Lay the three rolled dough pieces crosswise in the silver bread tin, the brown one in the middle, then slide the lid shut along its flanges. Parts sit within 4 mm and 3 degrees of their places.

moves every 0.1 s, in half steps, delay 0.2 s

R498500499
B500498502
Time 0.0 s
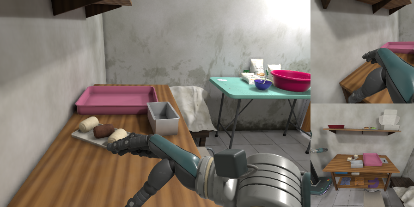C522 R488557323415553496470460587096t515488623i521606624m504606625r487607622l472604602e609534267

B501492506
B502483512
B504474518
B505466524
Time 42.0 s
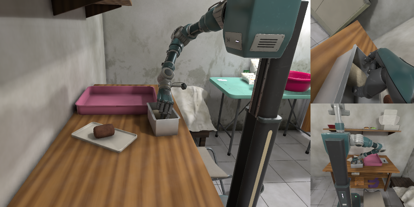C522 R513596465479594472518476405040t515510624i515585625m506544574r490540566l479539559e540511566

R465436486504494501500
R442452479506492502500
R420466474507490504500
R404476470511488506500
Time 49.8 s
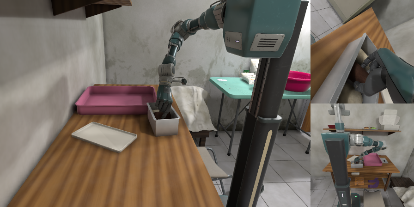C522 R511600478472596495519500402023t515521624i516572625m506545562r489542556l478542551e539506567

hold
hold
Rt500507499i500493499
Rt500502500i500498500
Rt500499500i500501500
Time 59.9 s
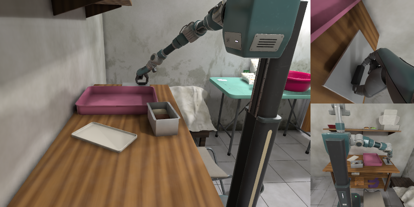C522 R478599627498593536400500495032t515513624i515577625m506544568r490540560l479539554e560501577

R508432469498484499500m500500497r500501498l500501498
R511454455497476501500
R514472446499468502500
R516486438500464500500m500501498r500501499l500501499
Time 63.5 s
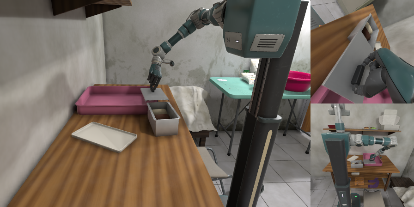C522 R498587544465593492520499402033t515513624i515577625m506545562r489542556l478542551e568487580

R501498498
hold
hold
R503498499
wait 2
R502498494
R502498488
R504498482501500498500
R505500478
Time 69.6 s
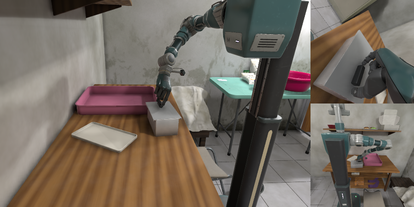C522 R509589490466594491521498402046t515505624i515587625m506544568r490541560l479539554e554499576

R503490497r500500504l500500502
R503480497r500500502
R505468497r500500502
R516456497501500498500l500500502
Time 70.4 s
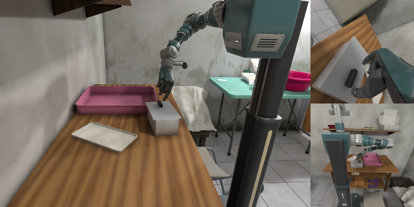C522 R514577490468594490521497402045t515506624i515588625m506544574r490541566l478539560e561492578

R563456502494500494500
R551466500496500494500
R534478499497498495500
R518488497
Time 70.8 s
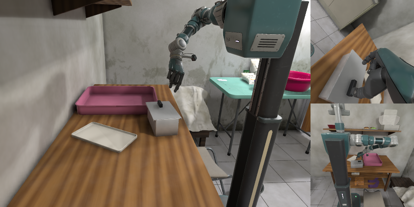C522 R527568492472595487520492402045t515506624i515588625m506544574r490541566l479539560e572484581

hold
R501498496
hold
hold
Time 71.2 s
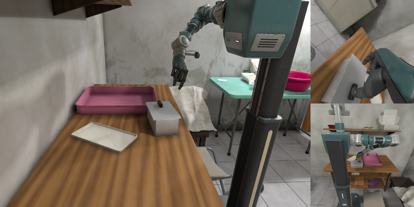C522 R529566492473595486521491403045t515506624i515588625m506544574r490541566l479539560e574483581

hold
hold
hold
hold
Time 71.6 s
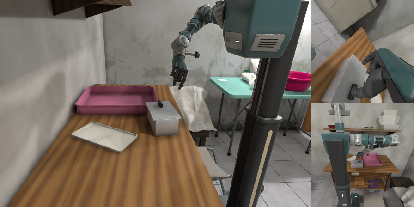C522 R529566492473595486521491403045t515506624i515588625m506544574r490541566l479539560e574483581

hold
hold
hold
hold
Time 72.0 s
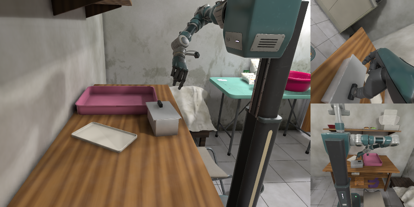C522 R529566492473595486521491403045t515506624i515588625m506544574r490541566l479539560e574483581

done
